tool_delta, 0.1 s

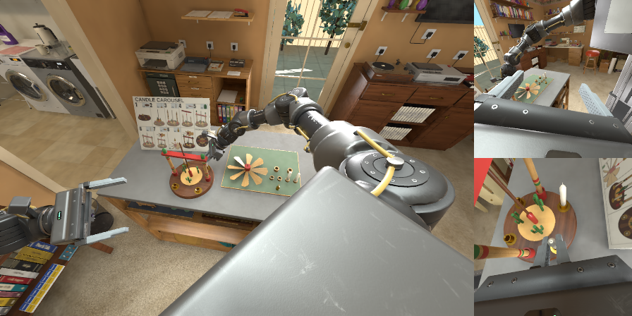R -163 667 551, -63 77 -11, -16 1 99, 13. L -281 388 179, 95 7 31, 28 29 -92, 110. Base. Head -39 50. Camera 756, 0 76 64, 100 0 0

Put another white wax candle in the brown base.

R497500504500500500496 L500500500 B500500500
